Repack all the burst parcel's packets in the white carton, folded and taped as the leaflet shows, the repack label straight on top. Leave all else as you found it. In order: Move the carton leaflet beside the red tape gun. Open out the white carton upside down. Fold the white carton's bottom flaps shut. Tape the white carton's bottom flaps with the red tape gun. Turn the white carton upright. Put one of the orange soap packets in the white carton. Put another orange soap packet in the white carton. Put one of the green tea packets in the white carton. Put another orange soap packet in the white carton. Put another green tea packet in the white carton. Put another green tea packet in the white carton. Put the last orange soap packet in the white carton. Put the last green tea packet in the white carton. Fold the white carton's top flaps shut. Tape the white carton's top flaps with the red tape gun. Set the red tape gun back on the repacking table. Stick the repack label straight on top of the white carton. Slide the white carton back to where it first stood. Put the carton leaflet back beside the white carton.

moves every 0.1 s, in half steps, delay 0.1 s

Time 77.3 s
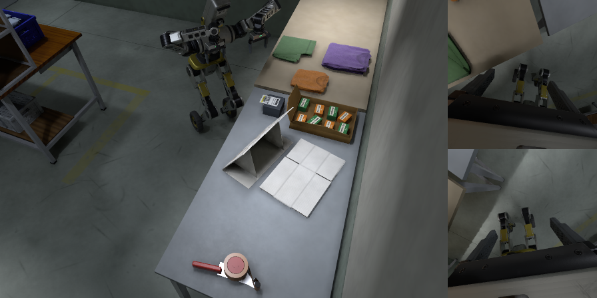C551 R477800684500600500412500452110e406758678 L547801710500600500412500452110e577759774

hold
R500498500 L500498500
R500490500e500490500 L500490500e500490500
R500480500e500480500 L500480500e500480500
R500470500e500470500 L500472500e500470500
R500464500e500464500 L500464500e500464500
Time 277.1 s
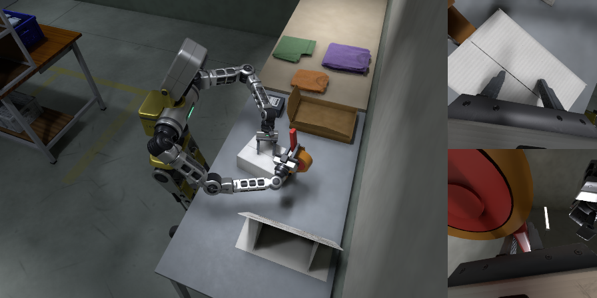C551 R575782488550467580421520558022e476801443 L543825503494588452401500513069e522763596

R491460509502498499500e498494483
R485472514499498498500e493502486
R476484519498498496500e484512490
R467496523497500495500
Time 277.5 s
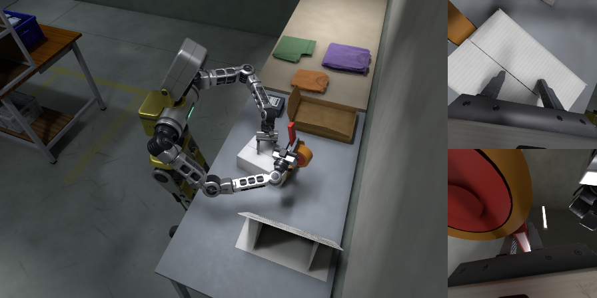C551 R572774491548467581421524556023e474801440 L543825503494588452401500513069e521763596

R460500531499498498500
R455504536501498502500
R456510533499498503500
R459512529497500499500
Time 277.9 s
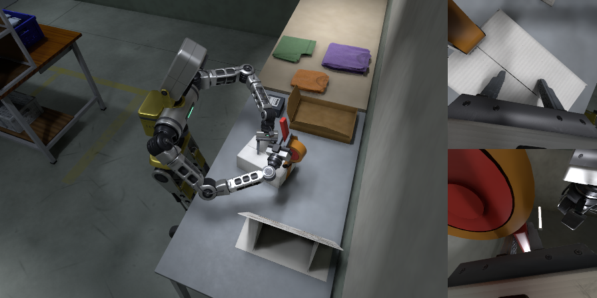C551 R565773496546467582422529556022e469805439 L543825503494588452401501513069e521763596

R462512528497500499500
R476512519
hold
hold
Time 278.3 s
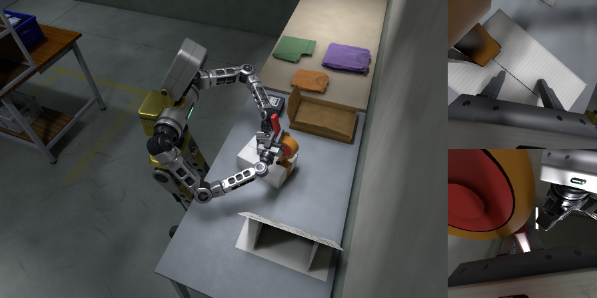C551 R557773502546467583423532555022e464809438 L543825503494588452401501513069e521763596

hold
L496502506503504501500
L502486513503510501507
L527484527498530501500
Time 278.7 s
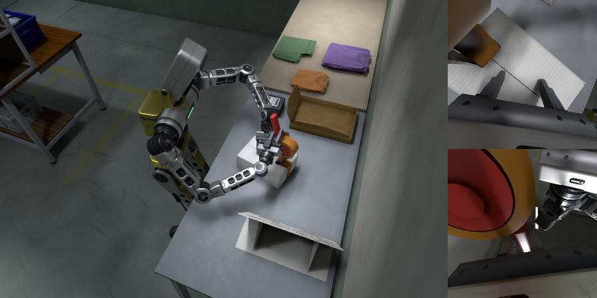C551 R557773502545467583423532555022e464809438 L543824504493588453401499515071e521763596

L548490543492550502504
L555502553489560505500
L551506548491556504500
R502510499501500502500 L532522529494536501500
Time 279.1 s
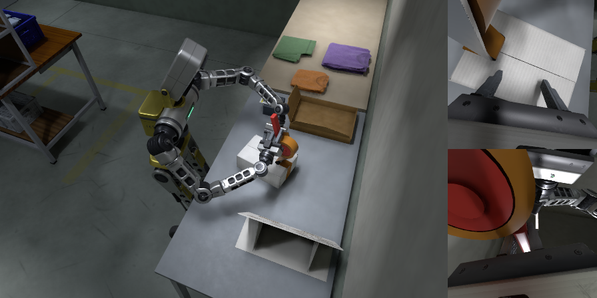C551 R557773502546467583423532555022e464809438 L552823513474585454412499548080e521766595

R498512501 L512536510497514499500e501514484
R479514517496500497500 L501528502e503504492
R460518531493500495500 Le502506495
R452520537493500495500 L501526502
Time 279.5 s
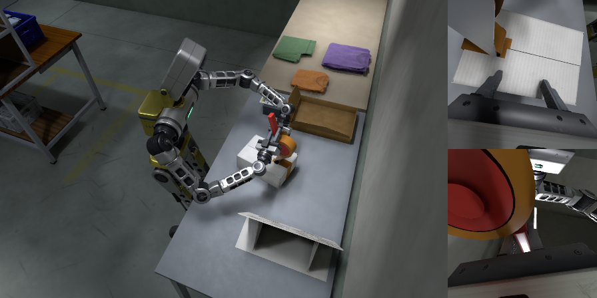C551 R551773505544467584425537554022e461811438 L555825516468583454418500557080e522768591

R452522537493500495500
R450524538495498494500
R450524538496498496500e468516494
R450524538494500496500
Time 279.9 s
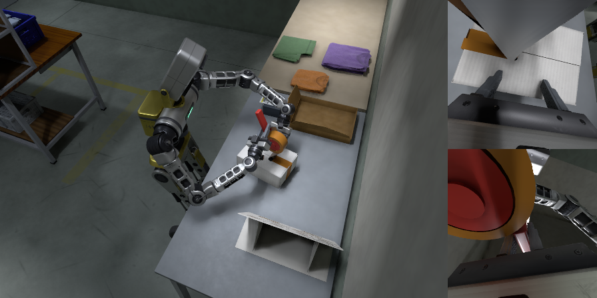C551 R541775512541468585428546552022e457814437 L555825516468583454418500557080e522768591

R450526538495500498500
R450526538495498498500
R452526537495498498500
R452524539497500499500
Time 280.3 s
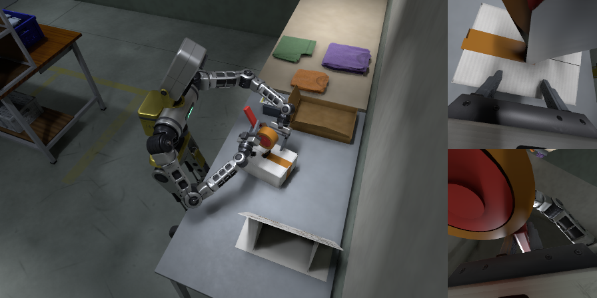C551 R529777520539471587432555549022e451816436 L555825516468583454418500557080e522768591

R451524540497500499500
R450524538497498499500
R450524538496498500500
R450522538495500498500
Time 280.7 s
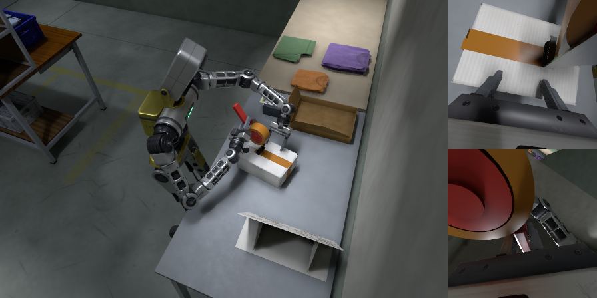C551 R516780530537473589438564545022e446818435 L555825516468583454418500557080e522768591

R450520538496500497500
R450520538496498497500
R450520538496498497500e498494487
R453518537496500497500e511486481
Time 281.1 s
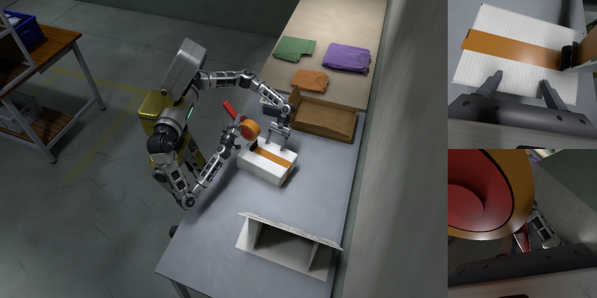C551 R505782538535475590443570542022e445817433 L555825516468583454418500557080e522768591

R455518536495500498500e513488487
R450526538491500491500e491508509
R442538545487500482500e461530530
R444550541484498481500
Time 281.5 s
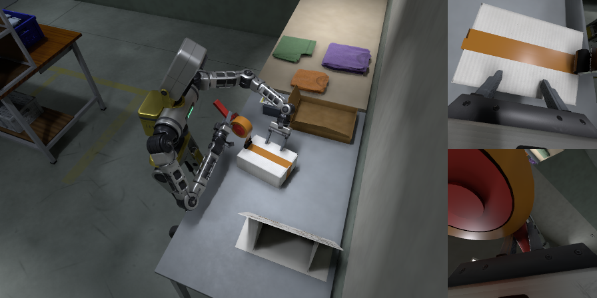C551 R493787546533478592452580536022e443818434 L555825516468583454418500557080e522768591

R460556531485498483500
R485546514488500486500
R505526497491500487500
R514518493493500490500
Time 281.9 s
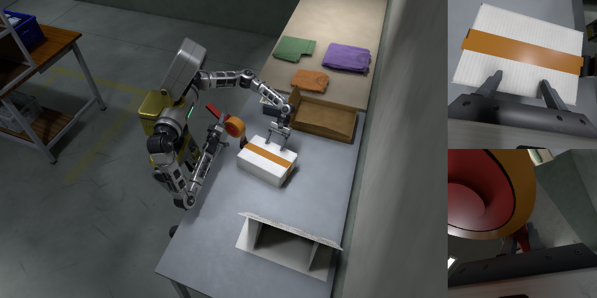C551 R487795551530482594458586529022e442819435 L555825516468583454418500557080e522768591

R518524491
R518530491
R517530489
R517530489
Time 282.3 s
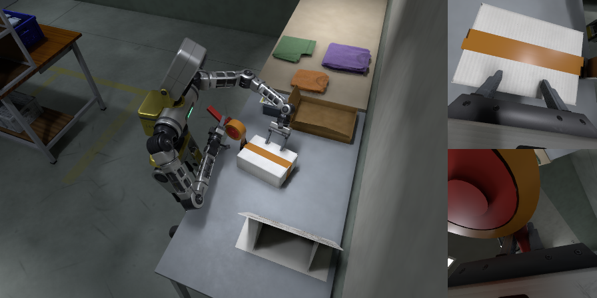C551 R488800550530483594458586529023e453811429 L555825516468583454418500557080e522768591

R517530489
R516522492
hold
hold
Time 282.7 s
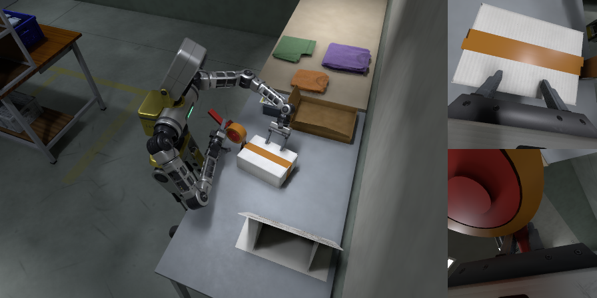C551 R489805550530483594458586529023e459806428 L555825516468583454418500557080e522768591

hold
R525468483511502513500
R539436474527502536500
R540420473535500547500
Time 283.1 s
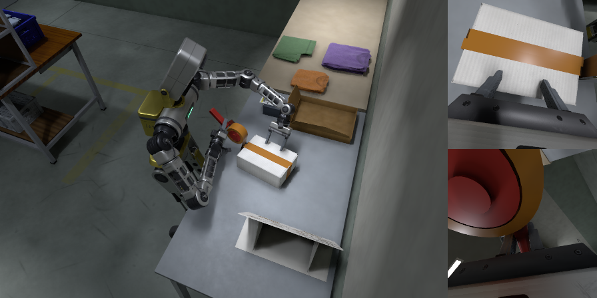C551 R492801547532480593451580534023e459806427 L555825516468583454418500557080e522768591

R539420476536500549500e499498494
R547412470532502542500e500494491
R555404462526502534500e511480486
R555400457517500530500e530446471
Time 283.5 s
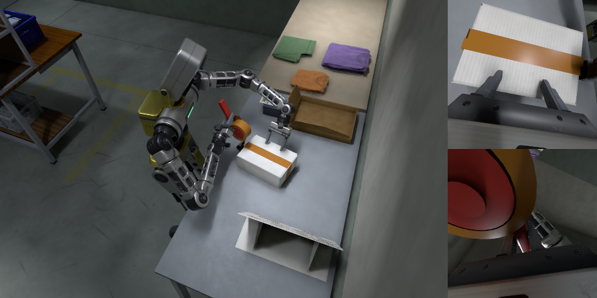C551 R502780540542470585427545552022e460802424 L555825516468583454418500557080e522768591

R546404453508498525500e542410454
R523430439488494521500e525368425
R500460424468490516500
R482488406456486515500 L501512502
